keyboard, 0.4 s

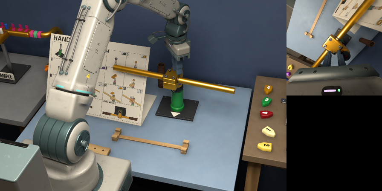R 69 856 1205, 0 100 0, -36 0 93, 19. Base. Camera 1860, -4 63 78, 100 6 0

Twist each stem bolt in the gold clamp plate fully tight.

> a1 r5 q2
